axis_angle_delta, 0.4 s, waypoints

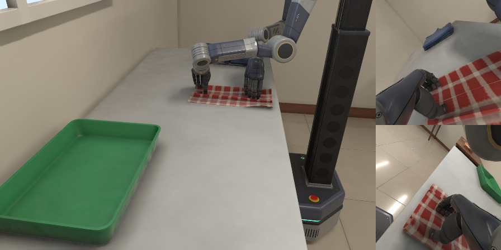R 255 206 21, 0 -8 -100, 4 100 -8, 47, tips 15 16 124, 21 78 126, 4 78 125, -13 79 121, -28 80 109. L 473 199 24, -3 -15 -99, -13 98 -15, 47, tips 15 -16 124, 21 -77 126, 4 -78 125, -13 -78 122, -28 -80 109. Base. Camera 341 1494 531, 14 -87 -47, -99 -16 0

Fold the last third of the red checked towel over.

right position: 0.0 -0.2 -0.3; rotation: 1.00 -0.02 0.01 7.5; gripper: 4.8; thumb: 0.0 -0.1 0.0; index: 0.0 0.1 0.0; middle: 0.0 0.0 0.0; little: 0.0 0.0 0.0
left position: -0.1 -0.2 -0.4; rotation: 0.98 0.18 0.04 8.9; gripper: 4.8; thumb: 0.0 0.1 0.0; index: 0.0 0.0 0.0; middle: 0.0 0.0 0.0; ring: 0.0 0.0 0.0; little: 0.0 0.0 0.0
base: 0.0 0.0 0.0
